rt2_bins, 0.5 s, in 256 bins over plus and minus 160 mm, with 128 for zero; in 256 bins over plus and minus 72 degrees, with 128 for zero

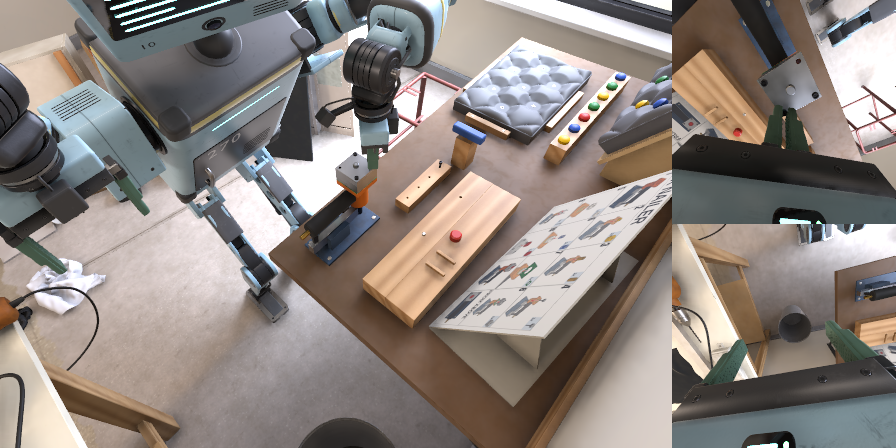R 341 -344 362, 0 0 -100, 0 100 0, 110. L 418 104 191, 0 0 -100, -72 70 0, 7. Base. Camera 787 -312 768, -45 37 -82, 71 69 -8

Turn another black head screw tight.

0 128 128 128 128 128 128 0 128 128 128 127 128 26 255 128 128 128
